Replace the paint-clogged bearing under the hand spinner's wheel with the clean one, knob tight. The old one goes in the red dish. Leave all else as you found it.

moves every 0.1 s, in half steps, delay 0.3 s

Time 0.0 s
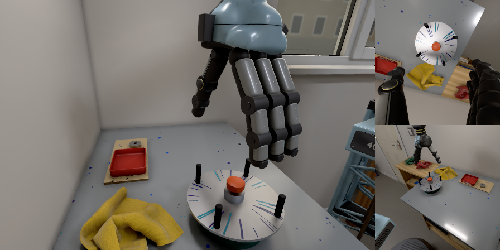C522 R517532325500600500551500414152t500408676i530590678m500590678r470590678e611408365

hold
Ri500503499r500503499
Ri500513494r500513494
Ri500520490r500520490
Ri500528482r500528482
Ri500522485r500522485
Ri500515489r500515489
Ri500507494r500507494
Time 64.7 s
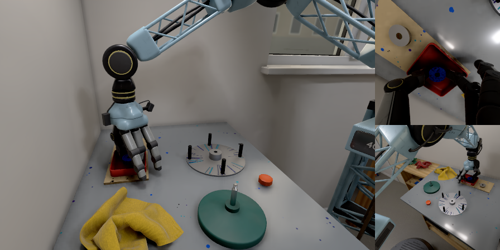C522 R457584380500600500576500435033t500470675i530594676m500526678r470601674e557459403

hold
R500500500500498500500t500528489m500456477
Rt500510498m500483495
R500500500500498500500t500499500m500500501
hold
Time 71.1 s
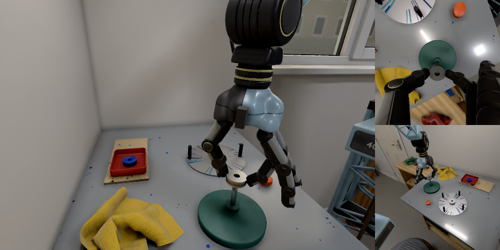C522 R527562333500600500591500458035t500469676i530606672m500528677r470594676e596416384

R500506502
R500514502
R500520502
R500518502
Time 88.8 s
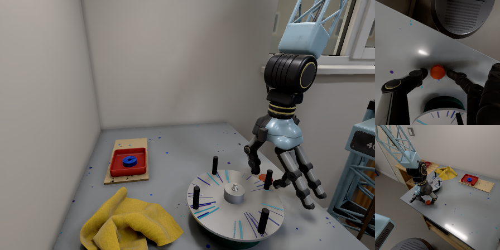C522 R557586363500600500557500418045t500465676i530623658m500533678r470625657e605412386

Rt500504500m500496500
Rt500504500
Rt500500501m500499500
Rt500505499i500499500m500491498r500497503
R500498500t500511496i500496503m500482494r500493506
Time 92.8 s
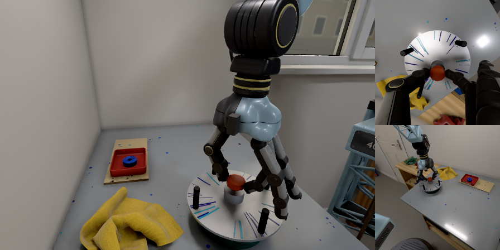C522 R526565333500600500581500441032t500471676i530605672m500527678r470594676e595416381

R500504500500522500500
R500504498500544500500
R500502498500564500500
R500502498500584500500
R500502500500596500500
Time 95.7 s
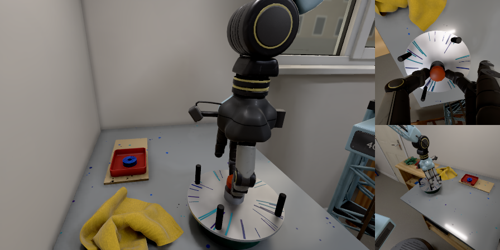C522 R526566333500600500519500598032t500471675i530605672m500526677r470595676e605412344

R502504498500562500500
R502504498500540500500
R502502498500520500500
hold
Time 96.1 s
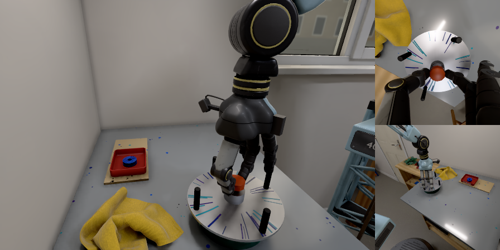C522 R526566333500600500573500569032t500471675i530605672m500526677r470595676e607413338

hold
Rt500512497m500480494
R502502498500498500500t500505499i500501499m500492498
R502500498500490500500t500499500i500501500m500500501r500501500
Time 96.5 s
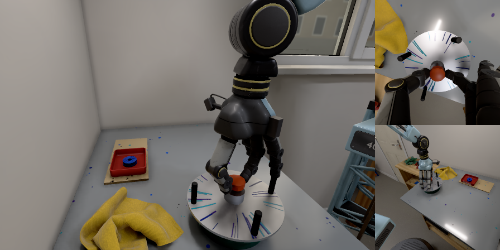C522 R526566333500600500581500559032t500471675i530605672m500526677r470595676e607413336

R502502498498480500500i500501500m500501500r500501500
R502502498498462500500r500500499
R500502498500442500500t500500499m500501499r500499500
R500500500500422500500t500498500i500501499m500503500r500501499
R500498500500410500500t500494500i500506496m500506500r500509496
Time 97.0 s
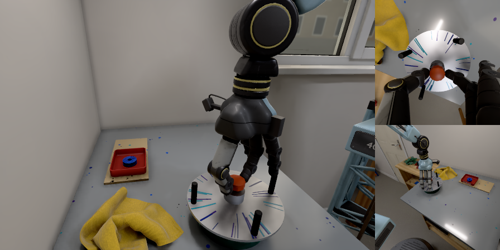C522 R527566333500600500575500567036t500469675i530605672m500528678r470596676e607413337

R500498502500404500500i500508495m500506500r500518491
R500498500500402502500i500515490m500504500r500517490
R500500500500402502500i500510493r500518488
R500500500500402500500t500499501i500507495r500513490
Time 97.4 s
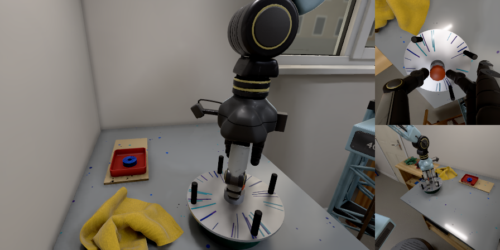C522 R527566333500600500527500596042t500466675i530605672m500532678r470600673e606413341

R500500500500402500500i500506495r500510492e489500533
R500500500500404500500i500506495
R500500502500404500500
R500500500500404500500i500505496
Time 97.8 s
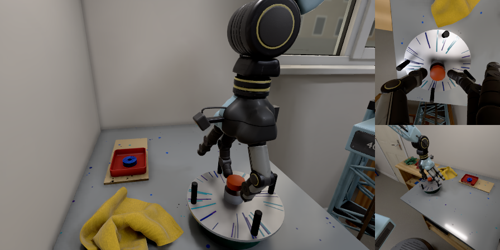C522 R527566333500600500459500591048t500463676i530617664m500534678r470621660e605412346

R500500500500402500500i500504497r500501499
R500500500500402500500
R500500500500402500500
R500500500500404500500
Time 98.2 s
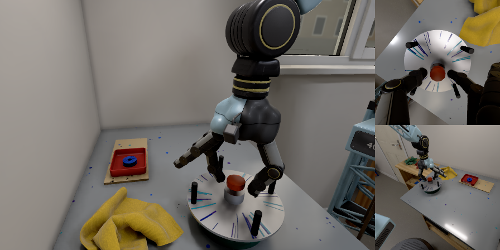C522 R526566333500600500407500537048t500463676i530623659m500534678r470624657e603412354

R500500502500404500500
R500500502500404500500e491502533
R500500500500402500500
R500500500500400500500
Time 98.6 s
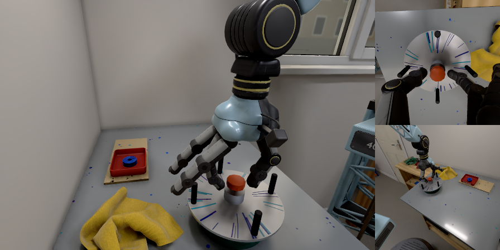C522 R526566333500600500403500477048t500463676i530624657m500534678r470625657e602412358

R500500500500400500500
R500500500500400500500
R500500502500400500500
R500500502500398500500
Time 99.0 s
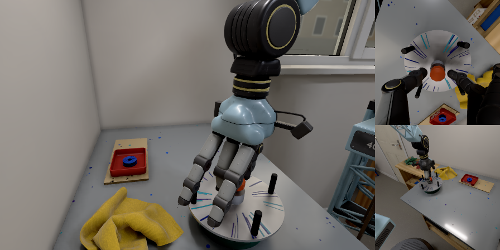C522 R527566333500600500441500419048t500463676i530625657m500534678r470625657e600413364

R500500500500398500500e487508539
R500500500500400500500
R500500500500400500500
R500500500500398500500
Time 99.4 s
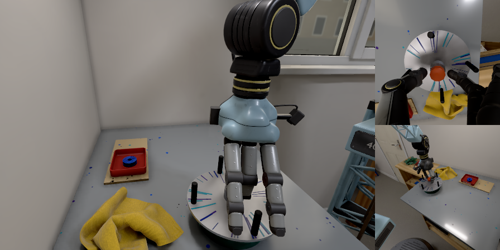C522 R526566333500600500509500400048t500463676i530625657m500534678r470625657e598414370

R498500500500398500500
R500500502500400500500
R500502500500408500500e484516545
R500500500500418500500
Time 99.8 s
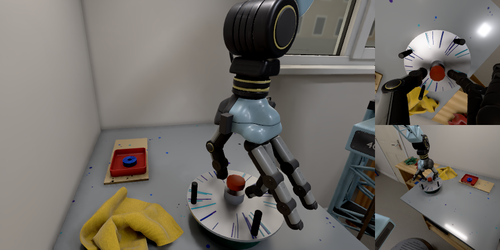C522 R526566333500600500578500438048t500463676i530625657m500534678r470625657e595416380

R500500500500438500500
R500500500500460500500
R500500498500480500500
R500500500
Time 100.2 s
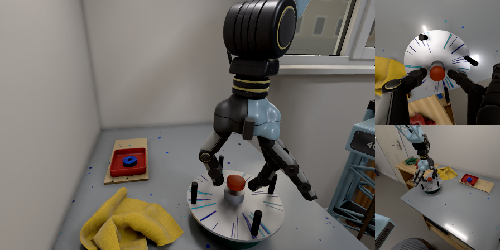C522 R526566333500600500599500487048t500463676i530625657m500534678r470625657e593419387

hold
hold
Rt500503500m500499501
R500500498500502500500t500506500m500496501
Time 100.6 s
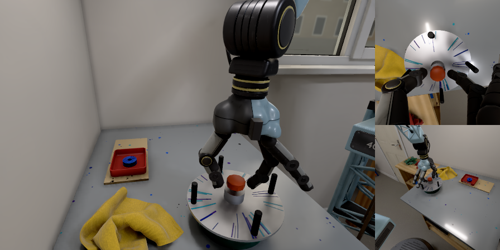C522 R526566333500600500600500500048t500463676i530625657m500534678r470625657e592420389

hold
Rt500506500m500495500
Rt500506500m500494500
Rt500505500m500494500
Rt500500499m500494500
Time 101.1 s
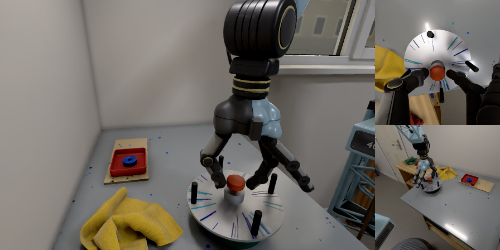C522 R526566333500600500600500499040t500468676i530625657m500531678r470625657e592420389

Rt500506498i500498502m500491497r500498502
R502500500500506500500t500512496i500493506m500483494r500495505
R500500500500516500500t500518494m500476490r500493506
R500500500500536500500i500492506m500478491r500492506
R500500500500558500500i500492506m500477492r500492506
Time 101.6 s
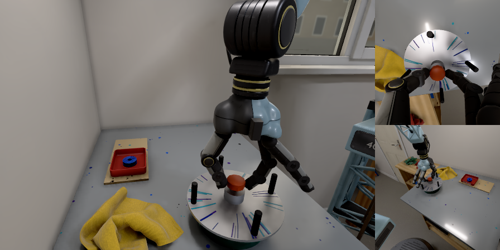C522 R526566333500600500600500499034t500470676i530624658m500527679r470624657e592420389

R502498500500580500500i500492506r500492506
R502498500500596500500i500492505r500492505
R502498500500604500500i500492505r500492505
R502498500500606500500i500492505r500492505
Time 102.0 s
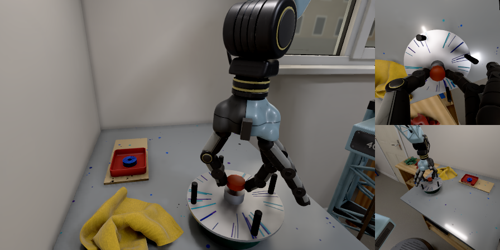C522 R526566333500600500592500461032t500471676i530613666m500526678r470614666e594418384

R502498500500604500500i500492505r500492505
R500498500500602500500i500492505r500492505
R502498500500600500500i500494503m500477491r500493504
R502498500500600500500
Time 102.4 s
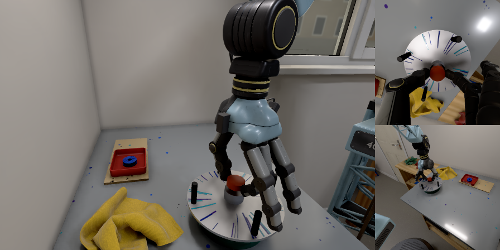C522 R526566333500600500542500409032t500471676i530603672m500526678r470604672e597415375

R502498498500600500500
R500498500500600500500t500516495i500497501e508496473
R500498500500600500500
R500498500500600500500
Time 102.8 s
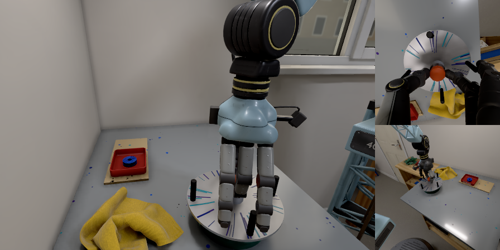C522 R526566333500600500481500402031t500472675i530598675m500526678r470598675e599413369

R500498500500600500500
R500498500500600500500
R500498500500600500500
R500498500500600500500
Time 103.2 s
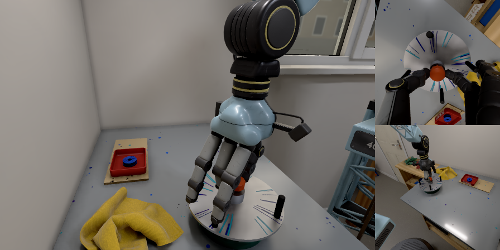C522 R526566333500600500422500438031t500472675i530597675m500526678r470597676e600413363

R500498498500600500500
R500498500500600500500
R500498500500600500500
R500498500500600500500
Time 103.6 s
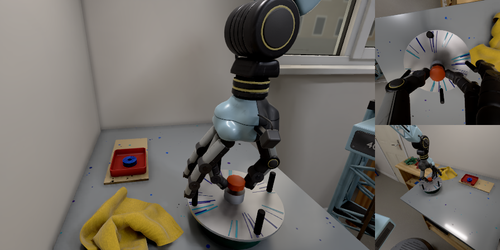C522 R526566333500600500401500512031t500471676i530597675m500526678r470597676e602412355

R500498500500600500500
R500498500500600500500
R500498500500600500500e508500481
R500498500500600500500
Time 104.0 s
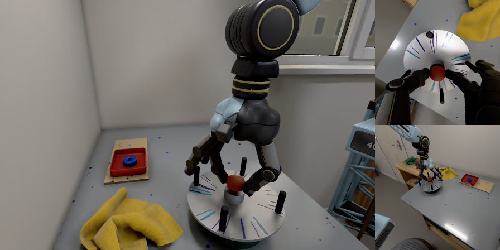C522 R526566333500600500426500568031t500471676i530597675m500526678r470597676e603412351

R500498500500600500500
R500498498500600500500
R500498500498592500500
R500498500498580500500
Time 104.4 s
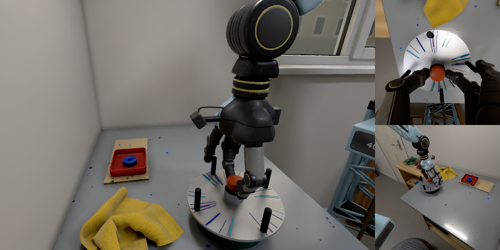C522 R526566333500600500497500600031t500471676i530597675m500526678r470597676e605412345

R500498500500558500500
R500498500500538500500
R502498500500520500500
hold
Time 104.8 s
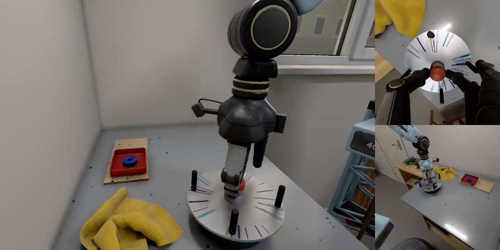C522 R526566333500600500551500586031t500472676i530597675m500526678r470597676e606413340

hold
R500500500500498500500t500514496i500498501m500480493
R500500500500496500500t500506499i500499500m500491498
R502500500500490500500t500499500i500501500m500500501
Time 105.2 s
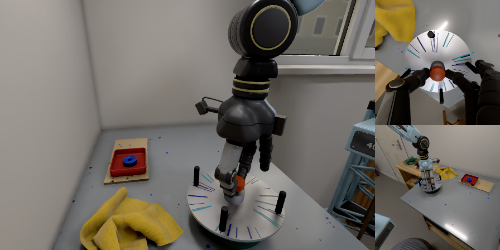C522 R526566333500600500559500581031t500472676i530596676m500526678r470597676e606413339

R502500500500480500500i500501500m500501500
R500502500500462500500t500499500
R500502500500442500500m500501499
R500500500500422500500t500498499m500502499
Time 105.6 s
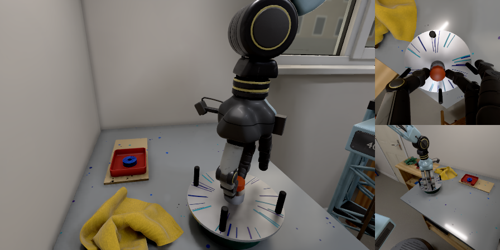C522 R526566333500600500553500585035t500470676i530597676m500528679r470597676e606413339

R500498500500408500500t500494500i500506496m500506500r500506497
R500498500500402500500t500493500i500516491r500509495
R500498500500402500500t500495500i500517490r500521486
R500498500500404500500i500516489r500518488
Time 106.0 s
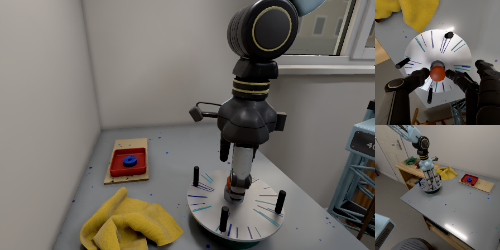C522 R527567333500600500513500599037t500469676i530597676m500529678r470598676e605413342

R500500500500402500500i500514490r500515489
R500500500500402500500i500511492r500509493
R500500500500402500500i500507494e493498536
R500498500500404500500r500505496
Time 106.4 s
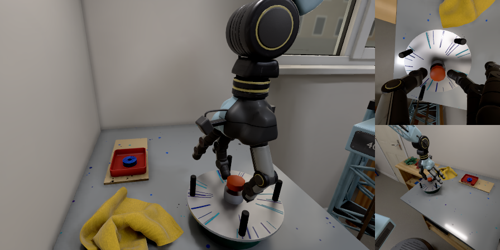C522 R526566333500600500447500585047t500463676i530615665m500534678r470618663e604412347

R500500502500404500500i500502498r500503497
R500500500500404500500
R502500500500402500500
R500500502500402500500
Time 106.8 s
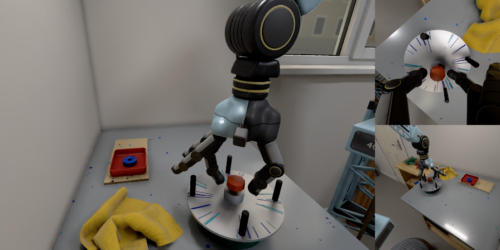C522 R526566333500600501403500523048t500463676i530620661m500534678r470624658e602412355

R500500500500402500500
R500500500500402500500
R500500500500400500500
R500500500500398500500
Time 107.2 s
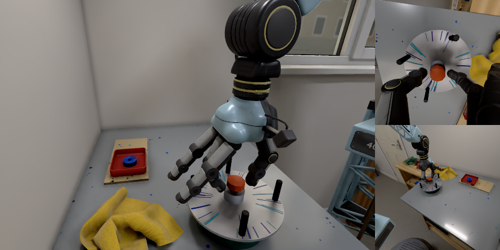C522 R526566333500600500411500455048t500463676i530623659m500534678r470625657e601412360

R500500500500398500500e489506539
R500500500500398500500
R500500502500398500500
R500500500500398500500
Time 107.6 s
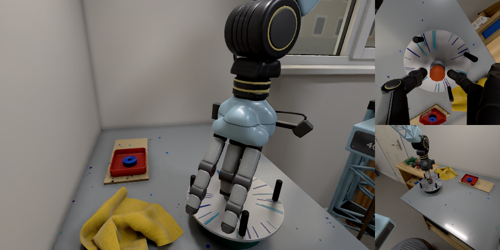C522 R526566333500600500454500411048t500463676i530623659m500534678r470625657e600413365

R500498500500400500500
R500498500500400500500
R500500500502398500500
R500502500502402500500
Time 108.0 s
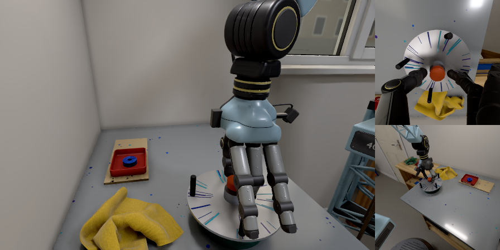C522 R526566333500600500533500406048t500463676i530623659m500534678r470625657e597415374

R500500500500412500500
R500500500500428498500
R500500500500450500500e490510529
R500500498500470500500
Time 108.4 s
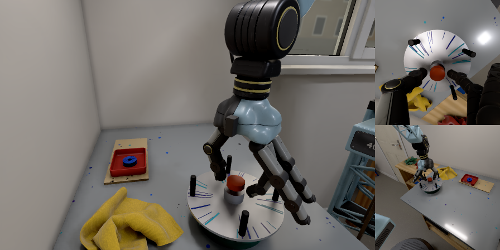C522 R526566333500600500586500448048t500463676i530623659m500534678r470625657e595417382

R502500500500486500500
R500500500
hold
hold
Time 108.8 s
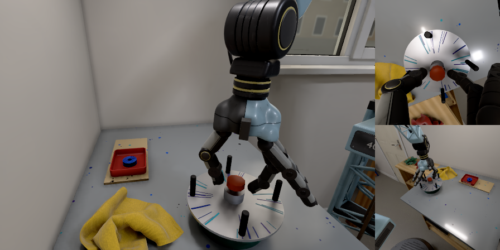C522 R526566333500600500596500472048t500463676i530623659m500534678r470625657e593418386

R500500500500502500500t500502500i500502498m500497500
Rt500505500m500495500
R500500500500502500500m500495500
Rt500505500m500495500
Rt500505500m500495500
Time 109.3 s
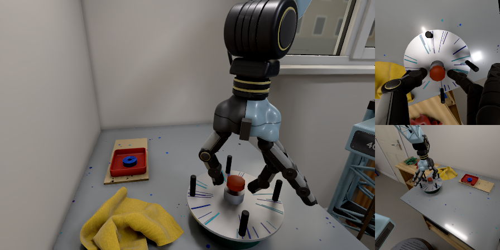C522 R526566333500600500596500472047t500463676i530623659m500534678r470625657e593418386

Rt500505500m500495500
Rt500501500m500499500
Rt500505498i500501499m500491497r500498502
R500500500500506500500t500510497i500498502m500483494r500493506
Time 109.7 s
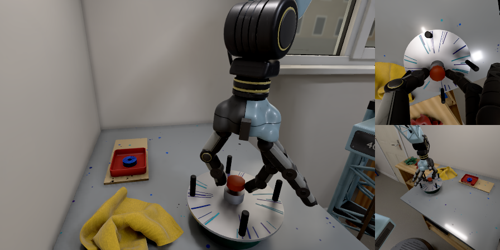C522 R526566333500600500596500471035t500469676i530622660m500527678r470625657e593418386

R500500500500516500500t500515495i500494505m500476491
R500500500500536500500i500492506r500492506
R500498500500558500500t500515495i500492506m500477491r500492506
R500498500500580500500i500494504m500477492r500492506
R500498500500594500500i500498501r500492505
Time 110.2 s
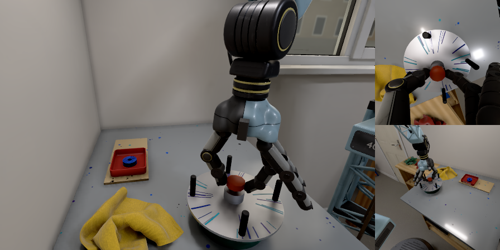C522 R526567333500600500592500460031t500471675i530616665m500526678r470618663e593418384

R500498500500602500500r500492505
R500498500498604500500i500502498r500492505
R500498500498604500500r500492505
R502498500500602500500r500492505
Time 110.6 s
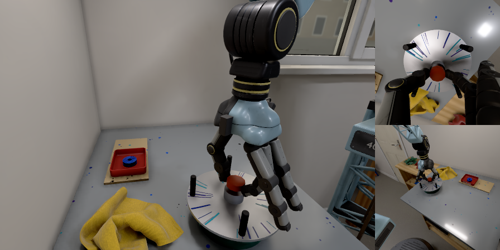C522 R526567333500600500551500414031t500471675i530604673m500525678r470608669e596415376

R500498500500602500500
R502498500500600500500
R502498500500598500500
R500498498500598500500
